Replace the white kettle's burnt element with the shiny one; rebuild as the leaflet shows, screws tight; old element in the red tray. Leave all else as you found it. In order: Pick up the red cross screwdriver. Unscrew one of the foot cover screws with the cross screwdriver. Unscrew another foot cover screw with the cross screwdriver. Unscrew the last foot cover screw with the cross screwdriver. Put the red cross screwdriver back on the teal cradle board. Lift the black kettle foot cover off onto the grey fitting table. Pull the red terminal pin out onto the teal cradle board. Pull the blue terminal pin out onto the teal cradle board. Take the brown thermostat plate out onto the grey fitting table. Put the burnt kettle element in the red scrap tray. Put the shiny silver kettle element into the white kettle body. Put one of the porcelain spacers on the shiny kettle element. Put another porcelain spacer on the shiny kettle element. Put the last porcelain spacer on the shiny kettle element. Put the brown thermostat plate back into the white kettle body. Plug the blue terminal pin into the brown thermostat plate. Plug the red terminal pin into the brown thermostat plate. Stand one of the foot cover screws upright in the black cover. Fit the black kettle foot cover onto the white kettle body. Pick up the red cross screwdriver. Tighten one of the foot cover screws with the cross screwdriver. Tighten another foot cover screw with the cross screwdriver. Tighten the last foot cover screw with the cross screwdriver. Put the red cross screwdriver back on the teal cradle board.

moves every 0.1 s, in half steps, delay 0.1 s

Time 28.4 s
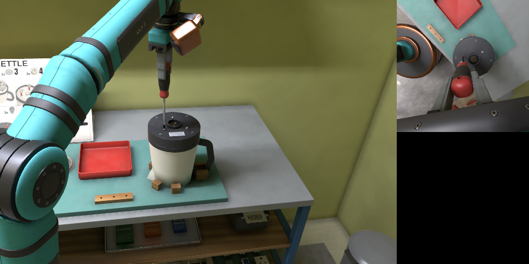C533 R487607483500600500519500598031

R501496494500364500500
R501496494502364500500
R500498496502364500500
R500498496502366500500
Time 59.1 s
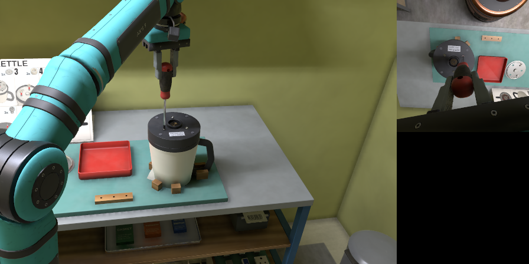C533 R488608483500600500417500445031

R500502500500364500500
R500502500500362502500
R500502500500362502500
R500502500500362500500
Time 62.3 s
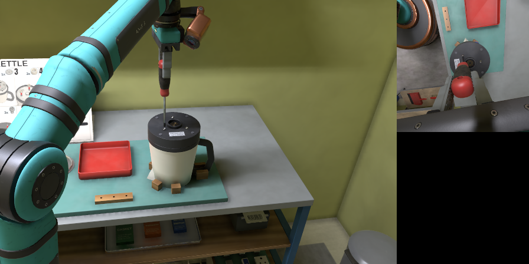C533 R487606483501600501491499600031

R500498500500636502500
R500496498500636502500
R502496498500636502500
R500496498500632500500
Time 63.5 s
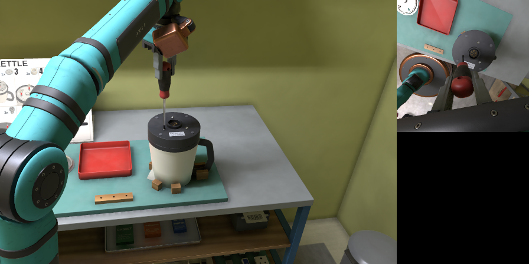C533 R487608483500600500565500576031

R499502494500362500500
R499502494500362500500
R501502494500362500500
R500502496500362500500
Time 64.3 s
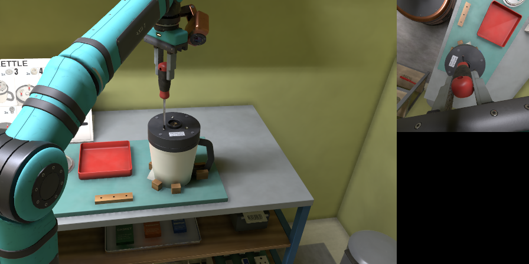C533 R487608483500600500414500551031

R502502496502362500500
R502502496500362500500
R502502498500362500500
R502502498500362500500
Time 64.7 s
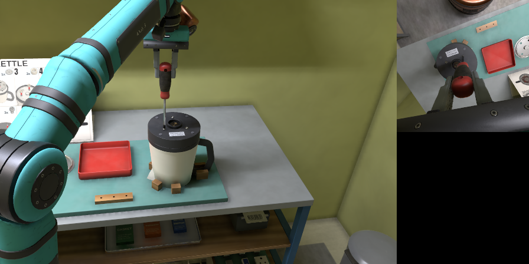C533 R488608482500600500402500482031

R502502498500364500500
R502502498500364500500
R500502500500362500500
R500502500500362500500
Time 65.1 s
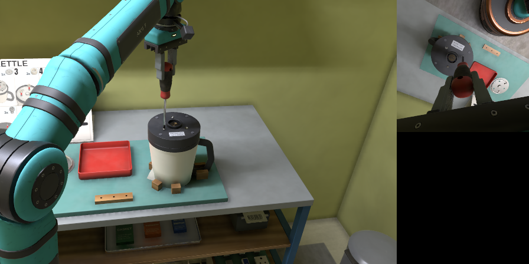C533 R488607483500600500445500416031

R500502500500362500500
R500502500500364500500
R500496500500392500500
R498486498500436500500
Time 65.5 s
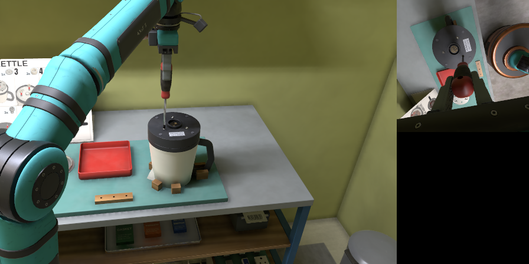C533 R488607483500600500524500403031

R498482498500500500500
R498484496500564500500
R501492494500608500500
R501496494502628500500
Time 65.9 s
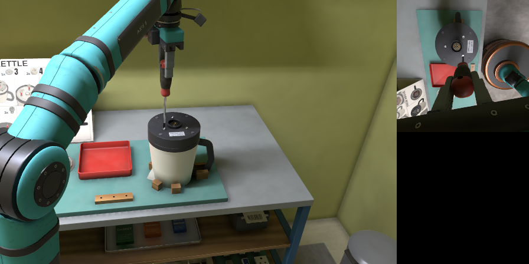C533 R488606483500600500527500404031

R501496494502634500500
R499496494502636500500
R498498496502636500500
R498498496502636500500
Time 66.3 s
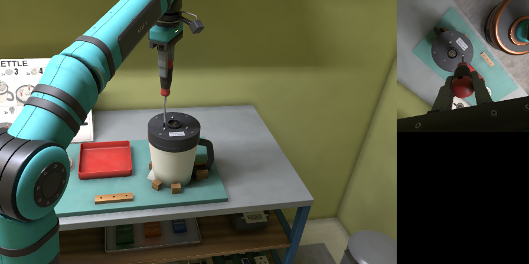C533 R488606483500600500459500409031

R497496494500636500500
R496496496500636500500
R496496496500634500500
R496498496500634498500
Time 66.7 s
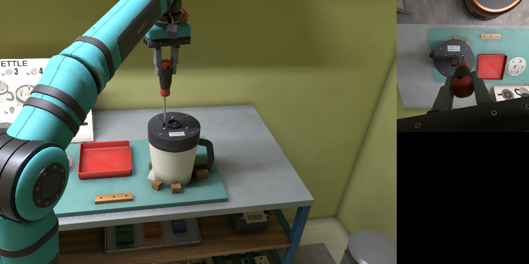C533 R488606483500600500405500468031

R496498496500634500500
R496496498500636500500
R498496498500636500500
R498496500500636500500
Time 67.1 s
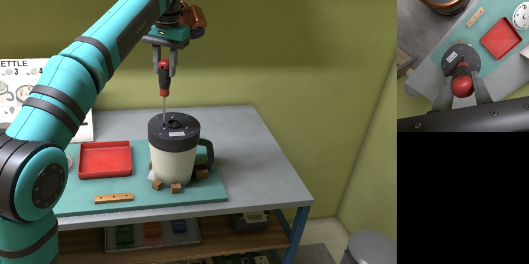C533 R487606483500600500417500555031

R498498498500636500500
R498498500500636500500
R498496498500636500500
R500496500500636500500
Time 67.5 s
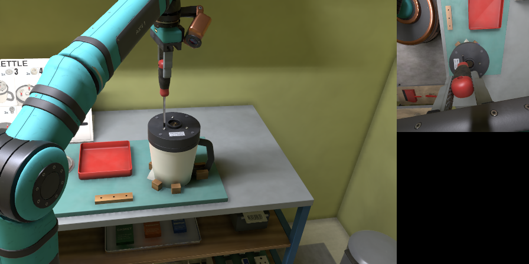C533 R487606483500600500473500596031

R500496500500636500500
R500498500500636500500
R500502498500634500500
R500510498500634502500
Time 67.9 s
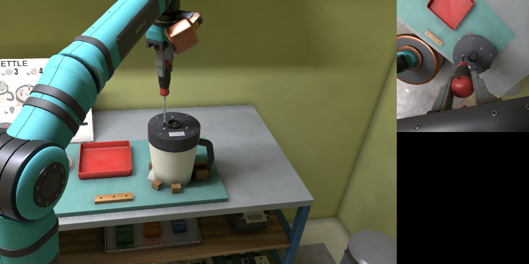C533 R487606483501600500560499580031

R502514498500614502500
R500510498500574502500
hold
hold
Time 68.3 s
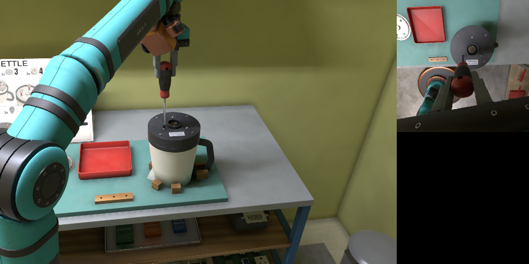C533 R487607483500600500595500531031

hold
hold
R498502496500454500500
R498502496500408500500
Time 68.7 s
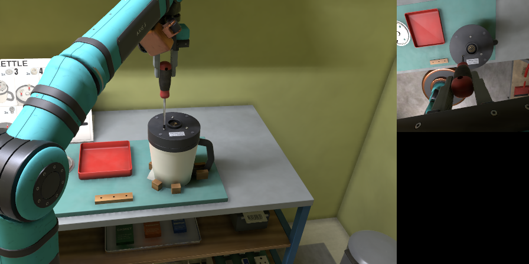C533 R487607483500600500595500530031

R498502496500374500500
R498502496500364500500
R498502496500362500500
R498502496500362500500
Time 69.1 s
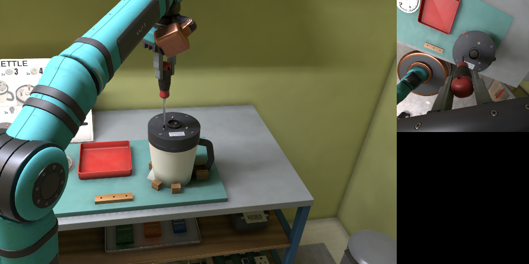C533 R487607483500600500553500585031

R499502494500362500500
R499502494500362500500
R501502494500362500500
R500502496500362500500
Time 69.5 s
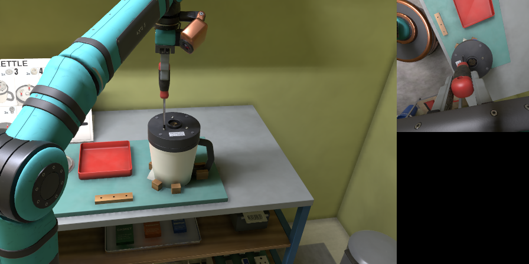C533 R487607483500600500485500599031

R500502496500362500500
R500502496500362500500
R500502496502362500500
R502502496502360500500
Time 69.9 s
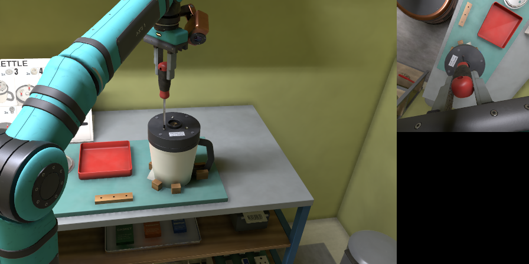C533 R487607483500600500418501557031

R502502496500360500500
R502502498500362500500
R502502498500362500500
R502502498500362502500
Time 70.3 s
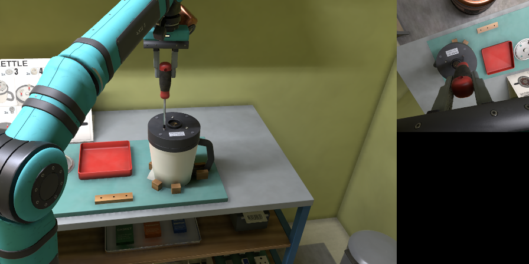C533 R488607483501600500405501469031

R502502498500362502500
R500502498500362502500
R500502500500362500500
R500502500500362500500
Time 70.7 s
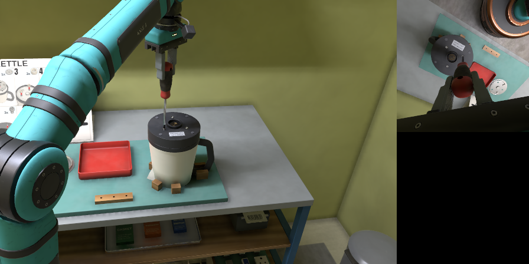C533 R488607483500600500448500414031

R500502500500362502500
R500500500500364502500
R498494500500398500500
R498484498
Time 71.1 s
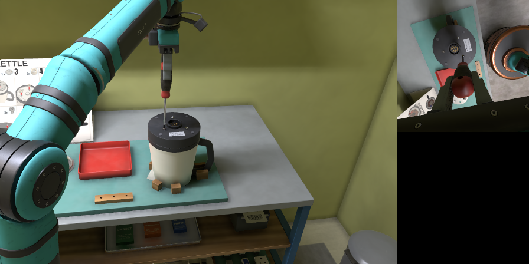C533 R488607483500600500527500404031

R498482496500514500500
R501486494502574500500
R501494494500614500500
R501496494502630500500
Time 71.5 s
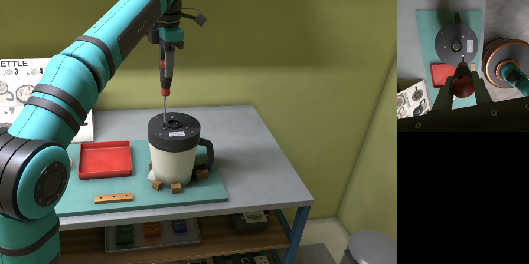C533 R488606483500600500532500405031

R499496494502634500500
R499496494502636500500
R498496496502636500500
R498498496500636500500
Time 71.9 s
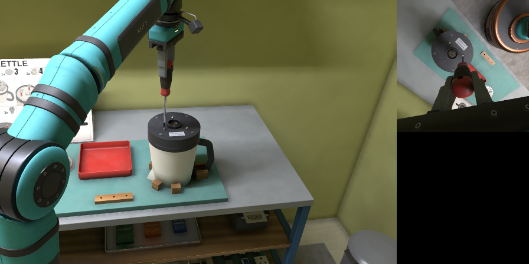C533 R488605483500600500455500410031

R496498496500636500500
R496498496500636500500
R496496496502636500500
R496496496502634498500
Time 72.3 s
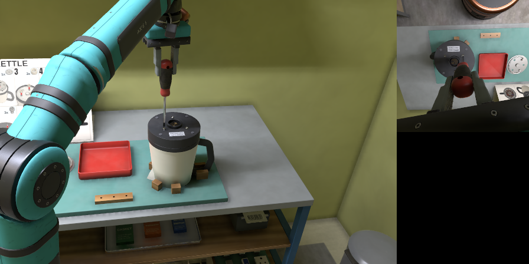C533 R488606483500600500402500481031

R496496496500634498500
R496496498500636500500
R498498500500636500500
R498498500500636500500
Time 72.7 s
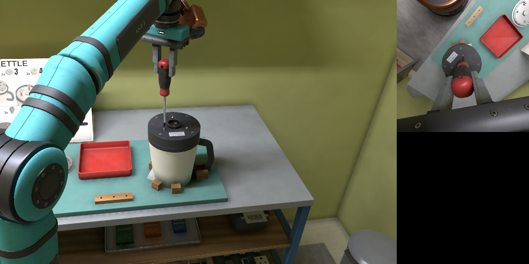C533 R487606482500600500413500550031

R498496498500636500500
R498496498500636500500
R498496498500636500500
R500498500500634500500
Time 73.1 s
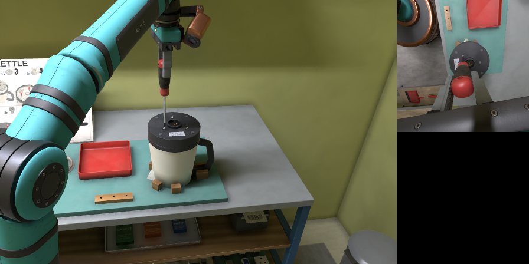C533 R487605483501600500487500599031

R500498500500634500500
R500496500500636502500
R500496498500636502500
R502496498502636500500
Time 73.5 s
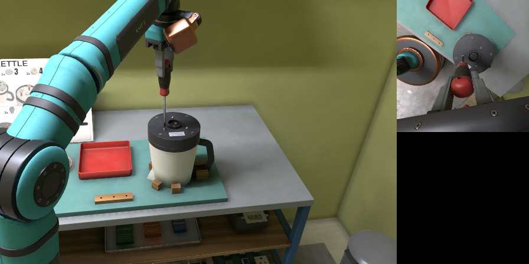C533 R487606483501600500555500584031

R502502498500608500500
R500512496500564500500
R498514496500496502500
R498508496502434500500
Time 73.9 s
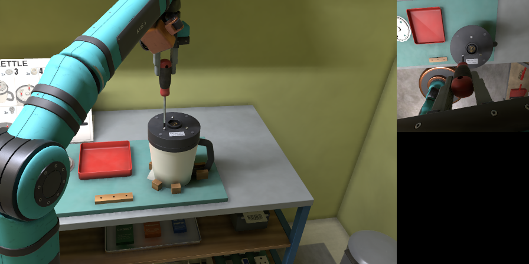C533 R487606483500600500595500532031

R496502496500390500500
R498502496500372500500
R498502496500364500500
R498502496500364500500
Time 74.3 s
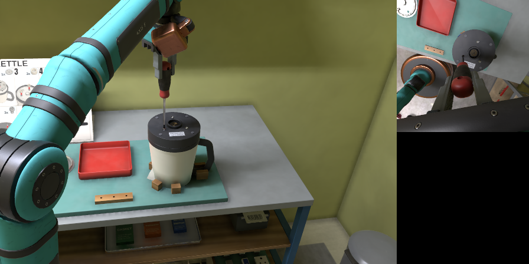C533 R487607483500600500567500574031

R498502496500362500500
R498502496500362500500
R501502494500362500500
R501502494500364500500
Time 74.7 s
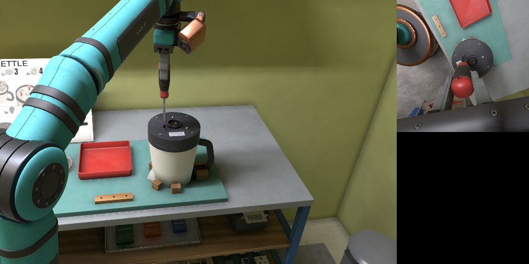C533 R487607483500600500482500598031

R501502494500364500500
R500502496500362500500
R500502496500362500500
R502502496500362500500
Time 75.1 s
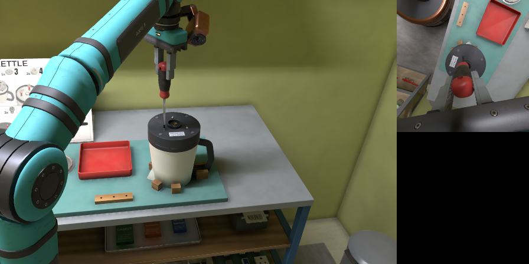C533 R487607483500600500416500555031

R502502496500362500500
R502502496500362500500
R502502498500364500500
R502502498500364500500
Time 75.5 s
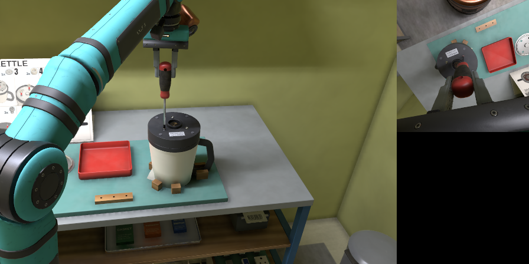C533 R488607482501600500403500476031

R502502498500364502500
R502502498500362502500
R500502500500362500500
R500502500500362500500
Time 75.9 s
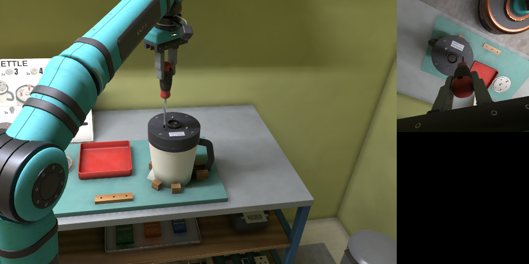C533 R488607483500600500451500413031

R498502500500362500500
R500502500500362502500
R500502500500384500500
R498502500500426500500
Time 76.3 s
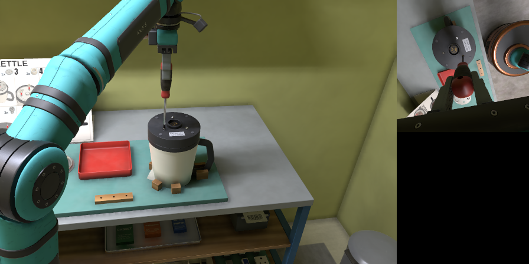C533 R488607483500600500520500402031

R498502498
hold
hold
hold
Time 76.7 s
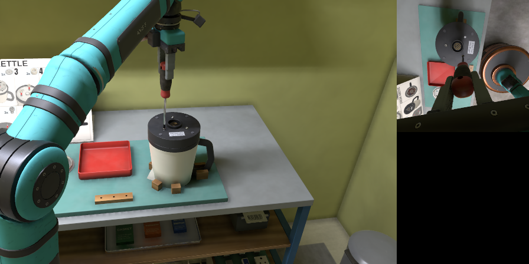C533 R488607483501600500550500413031

R500492498
R500484498500506502500
R500482496500544502500
R501488494500588500500
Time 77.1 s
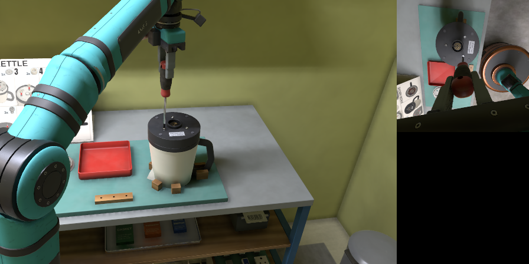C533 R488606483500600500544500410031

R499494494500620500500
R499496494502632500500
R499496494502636500500
R499496494502636500500
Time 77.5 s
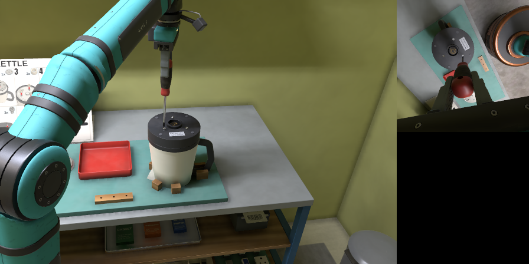C533 R488605483500600500480500402031

R498496496500636500500
R498498496500636500500
R498498496500636498500
R496498496500634498500
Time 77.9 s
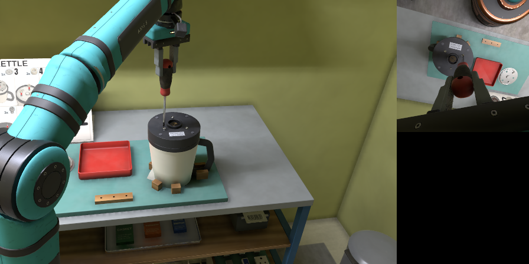C533 R488605483500600500415500447031

R496496496500634498500
R496496496500636500500
R496496498502636500500
R496496498500636500500
